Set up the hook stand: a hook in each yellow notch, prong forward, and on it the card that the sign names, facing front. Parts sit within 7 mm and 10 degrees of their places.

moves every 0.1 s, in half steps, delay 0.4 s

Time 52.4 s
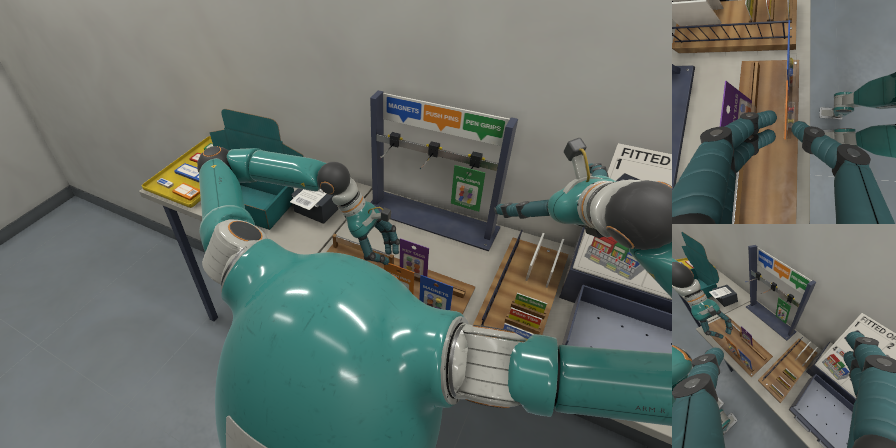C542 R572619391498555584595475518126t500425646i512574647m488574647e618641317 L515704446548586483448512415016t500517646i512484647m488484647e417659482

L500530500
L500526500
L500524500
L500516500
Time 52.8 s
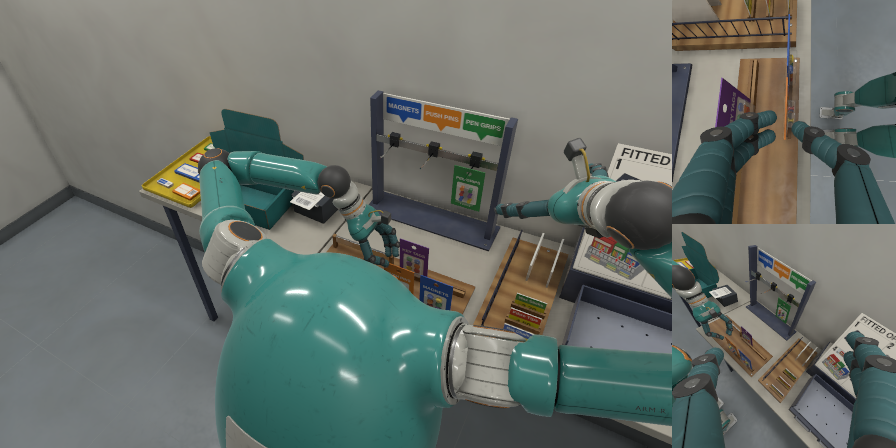C542 R572620391498555584595475518126t500425646i512574647m488574647e618641317 L515708446548586483449512415016t500517646i512484647m488484647e417662481

hold
hold
L500500500t500495500i500505500m500505500
Lt500494500i500506500m500506500
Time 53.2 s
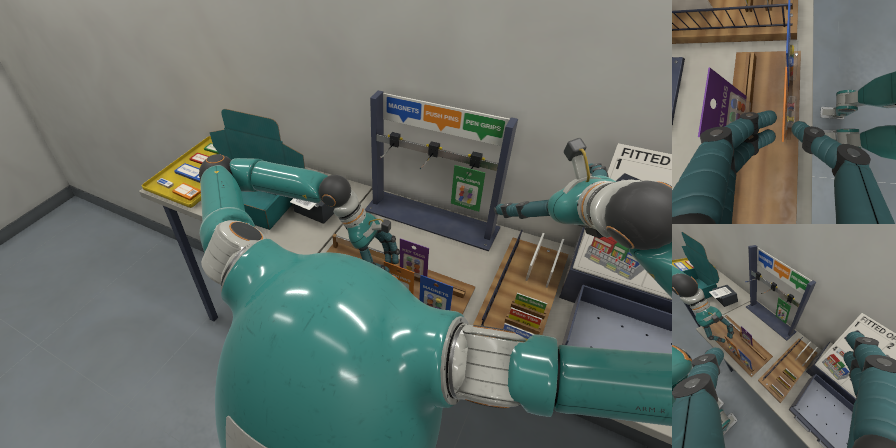C542 R572620391498555584595475518126t500425646i512574647m488574647e618641317 L515714446548586483449512415016t500517646i512484647m488484647e416665481

Li500506500
Lt500494500i500506500m500506500
Lt500494500i500506500m500506500
Lt500494500i500506500m500506500
Lt500498499i500503499m500502499
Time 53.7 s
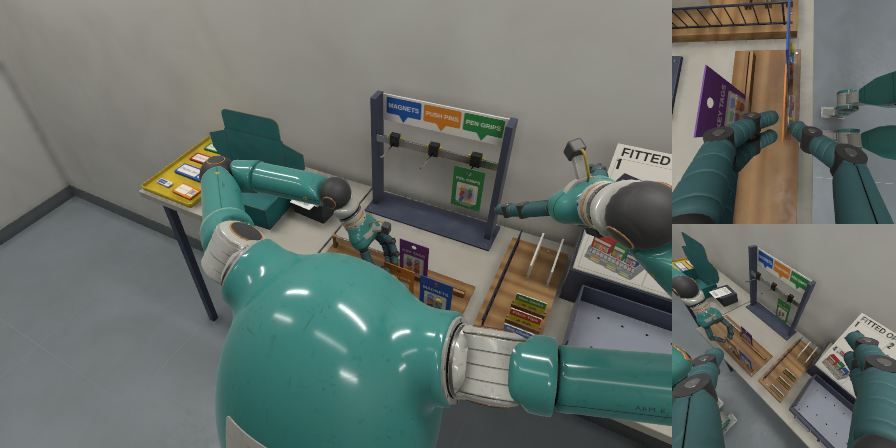C542 R572620391498555584595475518126t500425646i512574647m488574647e618641317 L515714446548586483449512415008t500513646i512488647m488488647e416665481

Lt500494496i500506496m500504497
Lt500490494i500509495m500506496
Lm500507496
Lt500490495i500509496m500507497
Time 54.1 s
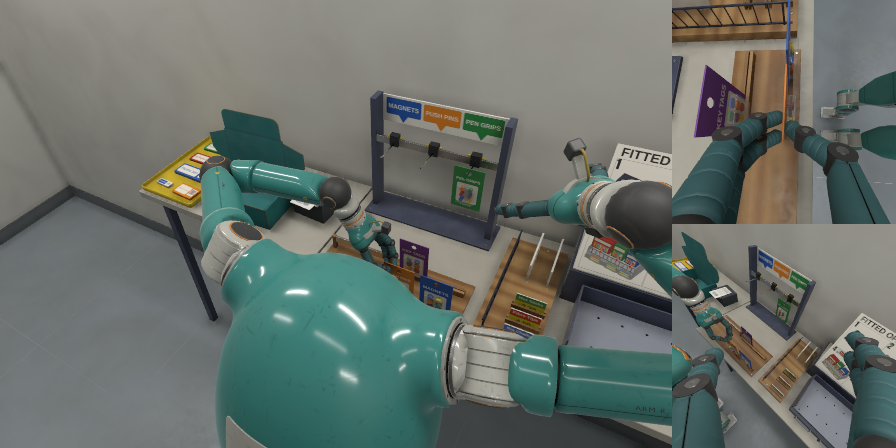C542 R572620391498555584595475518126t500425646i512574647m488574647e618641317 L515714446548586483449512415000t500509646i512492648m488493647e416665481

L500496500
L500478500
L500456500500502500500
L504434505
L507420512
L511408517e510444505
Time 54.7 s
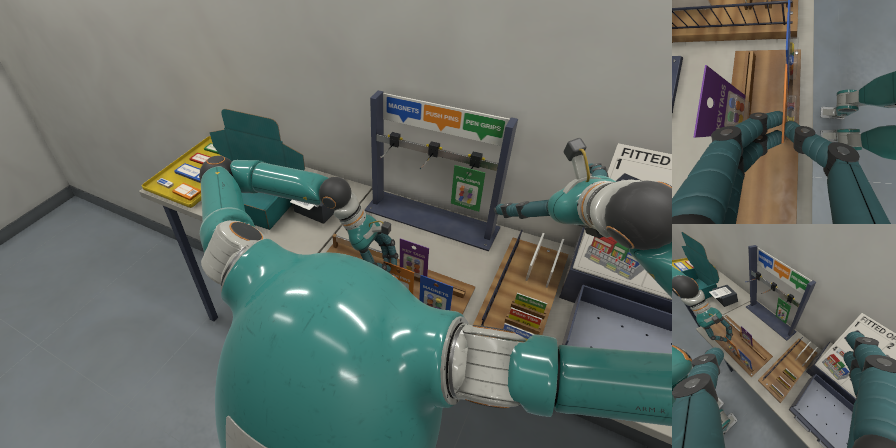C542 R572620391498555584595475518126t500425646i512574647m488574647e618641317 L515714446548586483449512415000t500507645i512493647m488493646e416664481

L512402521
L516402530
L518410542502500499500
L520436565
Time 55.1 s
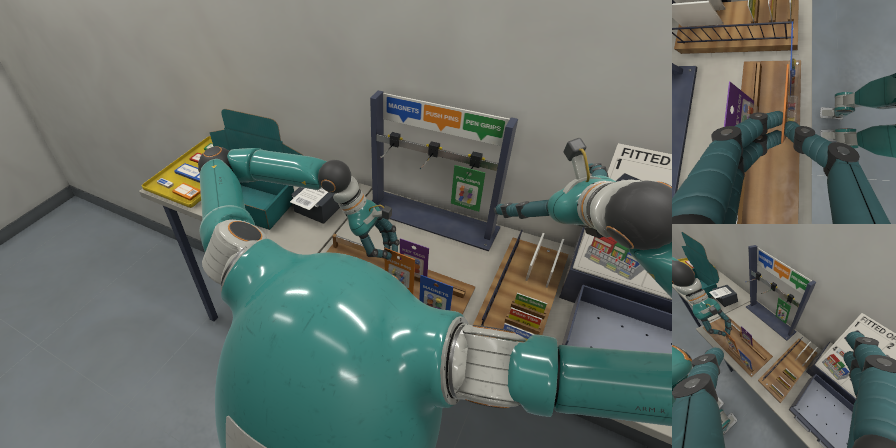C542 R572619391498555584595475518126t500425646i512574647m488574647e618641317 L516699448548586483448512415000t500507645i512493647m488493646e418655482

L523466585
L524492598502500499500
L523506602
L521512603e518510504
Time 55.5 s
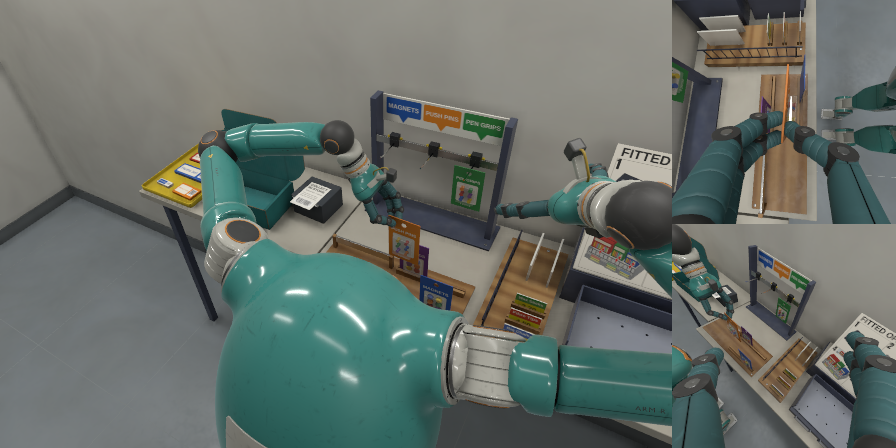C542 R572619391498555584595475518126t500425646i512574647m488574647e618641317 L519679455548586483448513415000t500507645i512493647m488493646e421647483

L523512600502498499500e523508504
L525510589e532508505
L529512577e537510508
L529506560
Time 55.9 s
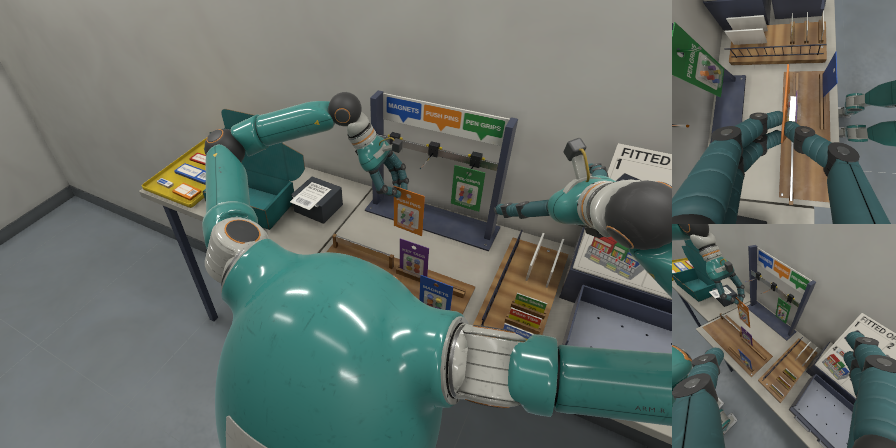C542 R572620391498555584595475518126t500425646i512574647m488574647e618641317 L524677476548586484448513416000t500507645i512493647m488493646e425649484

L525506544502500499500
L515500524
hold
hold
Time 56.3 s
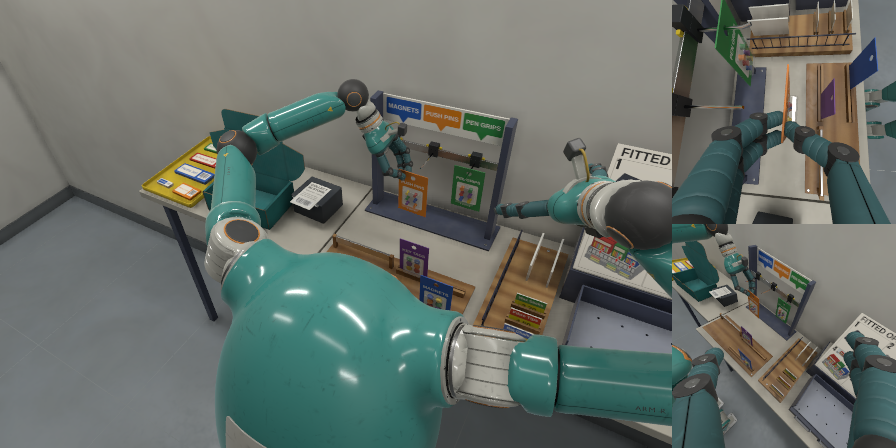C542 R572620392498555584595476518126t500425646i512574647m488574647e618641317 L530680495549586484449513415000t500507645i512493647m488493646e433651485

L498500501
L501500502
L503502507501496497500
L507502512500492496500
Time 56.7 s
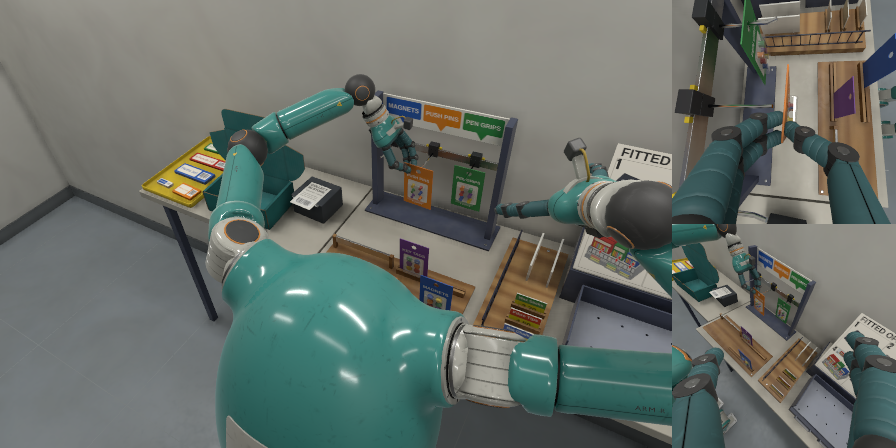C542 R572619391498555584595475518126t500425646i512574647m488574647e618641317 L533680499549586485448514416000t500507645i512493647m488493646e436651485

L508504516500492496500
L511504519
L513504523
L516504526
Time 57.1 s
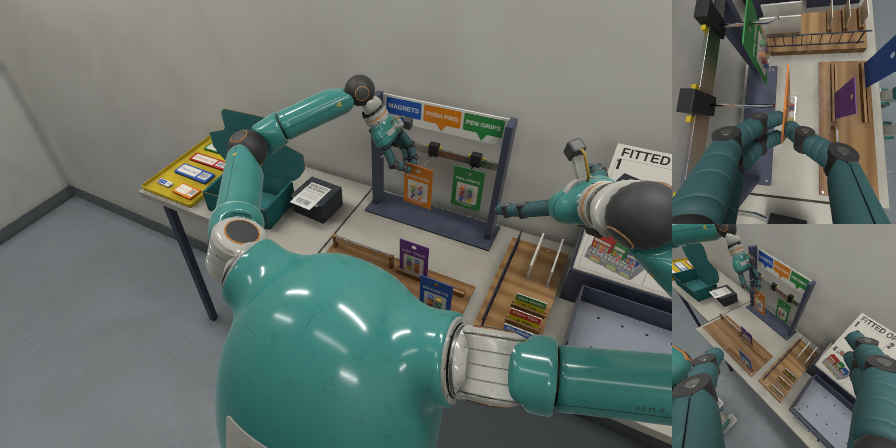C542 R572620391498555584595475518126t500425646i512574647m488574647e618641317 L533681500550585486450515415000t500507645i512493647m488493646e435652485

L517504528
L517504528
L516504526
L513506523
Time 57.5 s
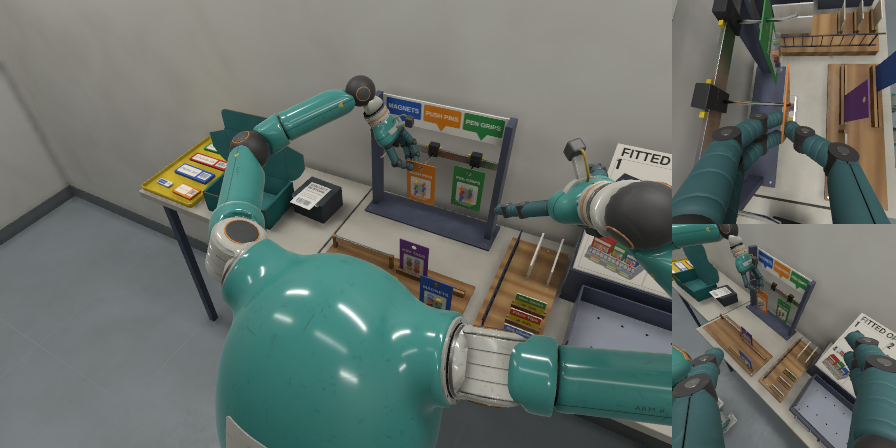C542 R572620391498555584595475518126t500425646i512574647m488574647e618641317 L535681504552585487453516413000t500507645i512493647m488493646e438652486

L507504512
hold
hold
L500500500t500493497i500507497m500505498
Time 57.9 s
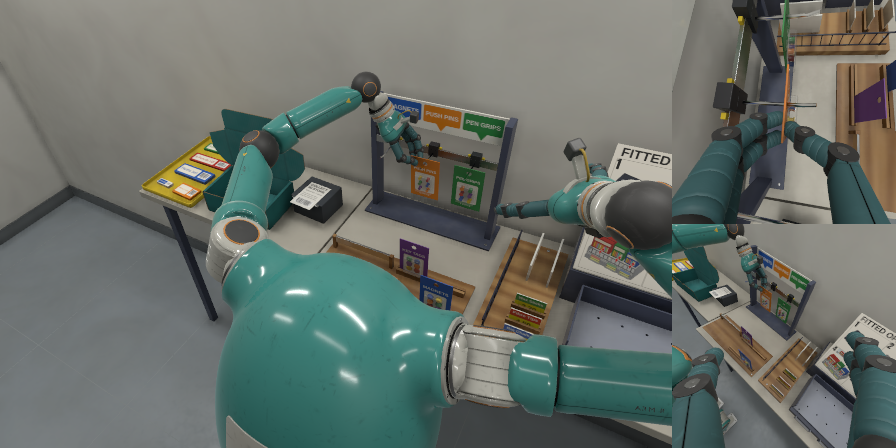C542 R572620391498555584595475518126t500425646i512574647m488574647e618641317 L539682510552585487453516413000t500507645i512493647m488493646e445653486

Lt500498499i500502499m500502499
Lt500501500i500499500m500499500
Lt500502500i500498500m500498500
Lt500503500i500497500m500497500
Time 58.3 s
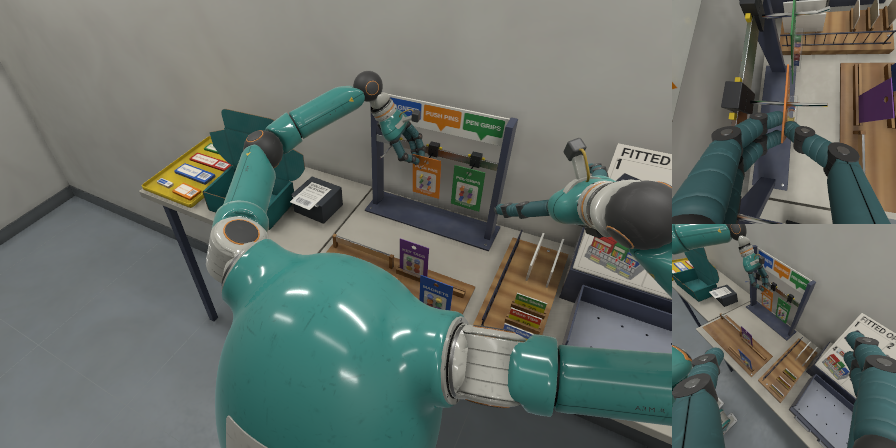C542 R572619391498555584595475518126t500425646i512574647m488574647e618641317 L539683511552585487453516413000t500507645i512493647m488493646e445653486

Lt500504500i500496500m500496500
Lt500507500i500493500m500494500
Lm500494500
hold
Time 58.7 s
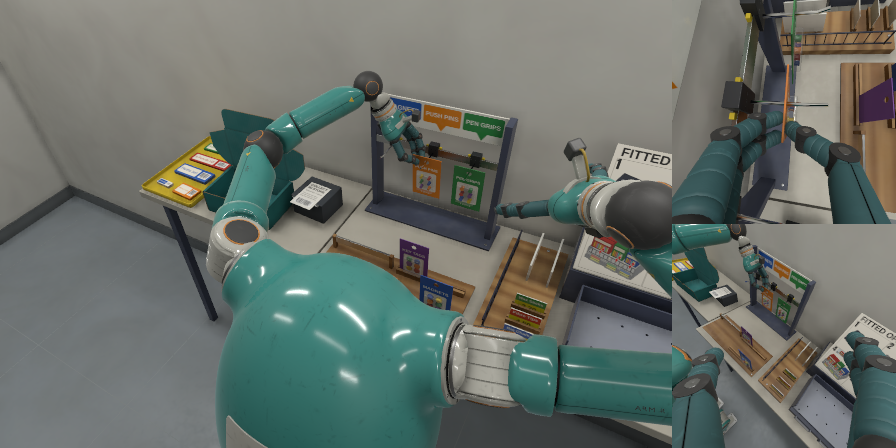C542 R572620391498555584595475518126t500425646i512574647m488574647e618641317 L540683512552585488453516413001t500509645i512491647m488492646e445653486

hold
L500496500
L499478498
L499458496t500501500
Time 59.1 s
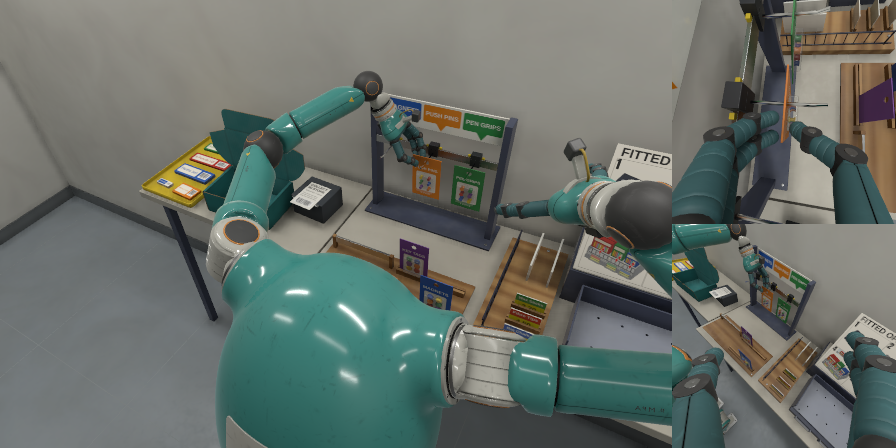C542 R572620391498555584595475518126t500425646i512574647m488574647e618641317 L540683511552585487453516413014t500516645i512485647m488486646e445653486

L498448488
L498450473
L499468441499500503500
L501488410
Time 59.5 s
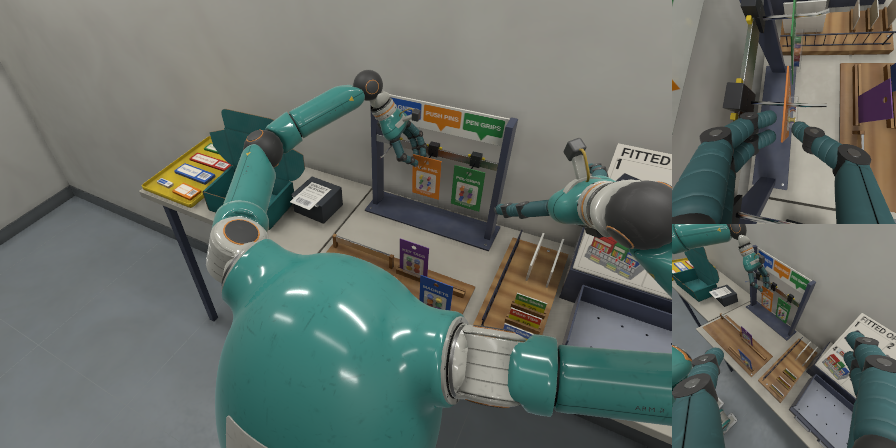C542 R572620391498555584595475518126t500425646i512574647m488574647e618641317 L539680511552585487453516413016t500517645i512484647m488484646e445650486

L501500393500502504500
L499502389
L499510389499502503500
L496520393499502503500e491496499
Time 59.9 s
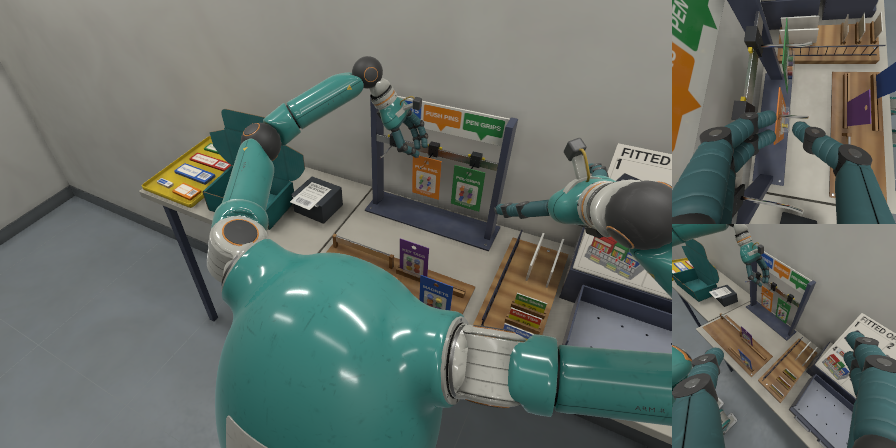C542 R572619391498555584595475518126t500425646i512574647m488574647e618641317 L539671505551585487453516413016t500518645i512484647m488484646e444647485

L496534397500502504500
L495542401
L494554404499502503500
L491558407499502503500
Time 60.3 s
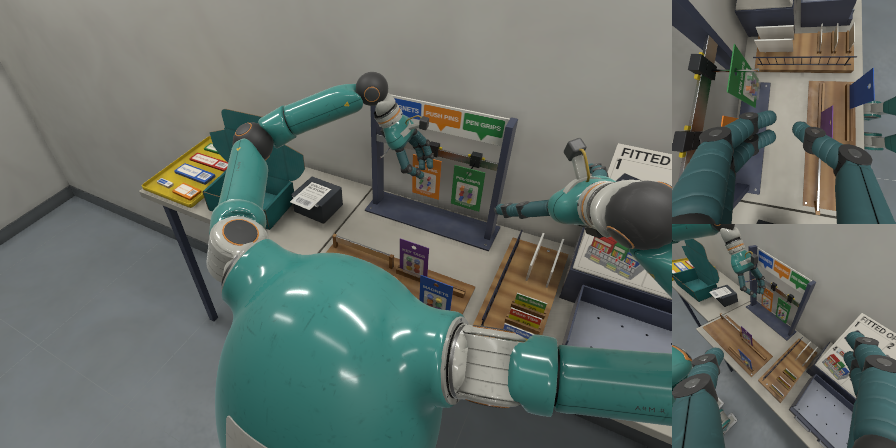C542 R572620391498555584595475518126t500425646i512574647m488574647e618641317 L539673478549586487452515414016t500518645i512484647m488484646e439647485

L492560409499502503500
L492560409499502503500
L492560411499502503500
L494560421499502503500
